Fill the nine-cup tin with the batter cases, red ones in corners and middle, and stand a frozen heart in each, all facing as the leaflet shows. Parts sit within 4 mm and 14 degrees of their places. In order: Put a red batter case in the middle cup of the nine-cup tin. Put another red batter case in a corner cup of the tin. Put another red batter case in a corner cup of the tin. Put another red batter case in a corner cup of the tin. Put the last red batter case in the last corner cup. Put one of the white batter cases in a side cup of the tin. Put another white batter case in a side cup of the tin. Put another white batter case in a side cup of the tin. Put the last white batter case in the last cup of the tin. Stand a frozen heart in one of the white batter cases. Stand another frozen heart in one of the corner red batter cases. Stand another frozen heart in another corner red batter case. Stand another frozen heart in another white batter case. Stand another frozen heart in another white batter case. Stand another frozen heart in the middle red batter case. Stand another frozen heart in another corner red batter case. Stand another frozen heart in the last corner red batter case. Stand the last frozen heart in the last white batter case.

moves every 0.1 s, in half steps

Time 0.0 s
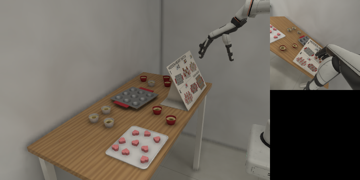C524 R614587554500600501412500547136t521485675i530648677m506649678r482650673l460647646e659521440

hold
R500494500
R500480500e500482500
R501464499e500464500
R501452499e500456500
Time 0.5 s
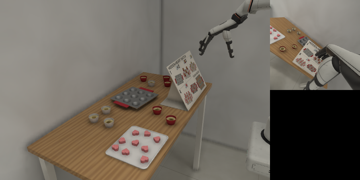C524 R614583554500600501412500547136t521485675i530648677m506649678r482650673l460647646e659518440

R500450497e500458500
R499454499e500460500
R500464500e500460500
R500476500e500464500
hold
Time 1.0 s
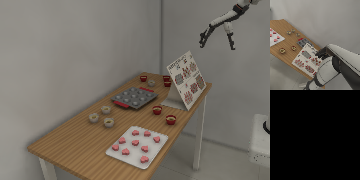C524 R614572554500600501412500547136t521485675i530648677m506649678r482650673l460647646e659507440

hold
hold
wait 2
Rm500499500
Ri498500500m500483501r500491501l500499501
Ri495500500m501438481r500454496l502475509
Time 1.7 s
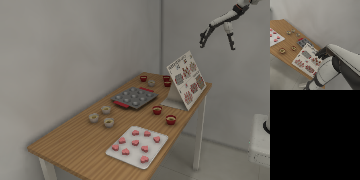C524 R613572554500600501412500547136t521485675i529648677m506644678r482647673l460647646e659506440

Ri493500499m502420447r502415462l507431500
Ri494500499m503442437r503426433l510414462
Rm502478456r503464432l506444435
R500500500r501493463l502483448
Rm500499492r501500488l500500475
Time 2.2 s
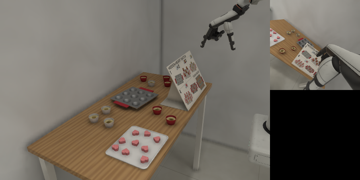C524 R614572554500600501412500547099t521484675i522648676m509562611r486557598l469555594e659506440

Rm500500494r500500497l501500493
Rr500500498l501500497
Rl501501498
hold
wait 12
B501499500
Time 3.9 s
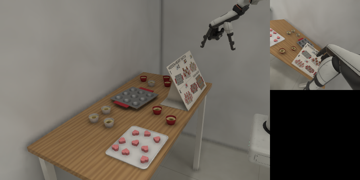C524 R614572554500600501412500547100t521484675i522648676m509562605r486557594l470556585e659506440

B507496499
B518491498
B530485498
B540480497
B548476496
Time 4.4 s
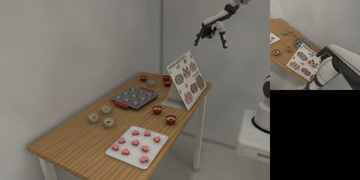C524 R605572567500600501412499548100t521484675i522648676m509562605r486557594l470556585e652506451

B553472495
B555471495
B553473495
B549475495
B543478496
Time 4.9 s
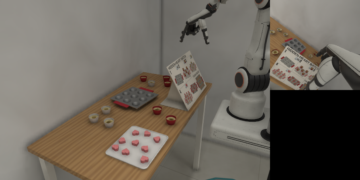C524 R589572596500600500413500550100t521484675i522648676m509562605r486557594l470556585e633506479

B534483497
B523488498
B511494499
hold
hold
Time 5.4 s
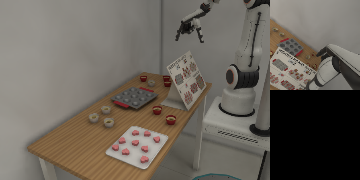C524 R585572604500600500413500550099t521484675i522648676m509562605r486557594l470556585e627506489

hold
hold
hold
hold
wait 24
R492504509500504500500t500504501i500488502
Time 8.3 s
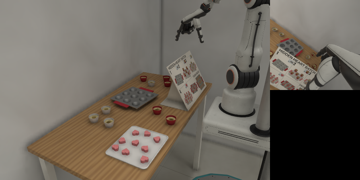C524 R585572604500600500413500550099t521484675i522648676m509562605r486557594l470556585e627506489

R481508523500512500500t500510501i500483502
R466516545500522500500t500512501i500483501
R453522563500530500500t500513500i500487500
R445530574501534501500t500512500i500487500
R442536583503538500500t500512500i500494500
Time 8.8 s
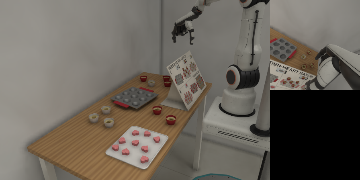C524 R575577617500600498426501568069t522502677i522623678m509562605r486557594l470556585e625506499

R444542584504540501500t500513500i500494500
R447546584504538501500t500501500i500498500
R452554581504538501500t500507500i500488500m500500498r500501498l500500498
R459560577506538503500t500501500i500498500m500500501r500501500l500500499
R466568572506536503500t500505500m500500501
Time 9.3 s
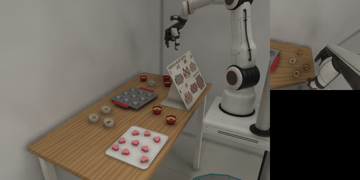C524 R561592640500600497455502590052t522514677i522612678m509562604r486557593l470556584e617510519

R471576569506536500500t500503500r500500501
R478584562506536500500
R485592554506534500500
R492596547506532500500
R497602544506532500500
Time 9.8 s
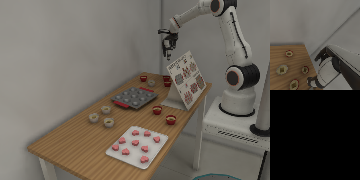C524 R556613655499600498484502599051t522517677i522616678m509562606r486557594l470556584e607519536

R503604538506530500500
R507608531504530498500
R509596522504526498500
R509578517504520498500
R510552510503512500500
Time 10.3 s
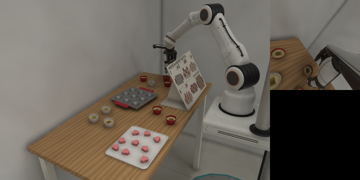C524 R557643665500600499511501599051t522517677i522616678m509562606r486557594l470556584e599530549

R507532504501508499500
R504512501
R501504499
hold
hold
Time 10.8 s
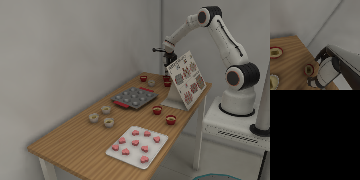C524 R558648665500600500515500599051t522517677i522616678m509562606r486557594l470556584e598532551

hold
hold
hold
R503496497
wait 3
R500516500t500503500i500497500
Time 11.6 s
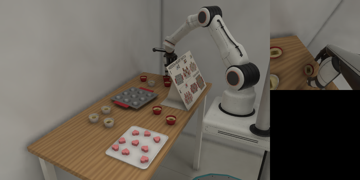C524 R558647665500600500515500599051t522517677i522616678m509562606r486557594l470556584e598532551

R497532503t500505500i500495500
R499538501i500495500
R500532500t500504500i500495500
R501522499t500504500i500495500
R501514499t500504500i500495500
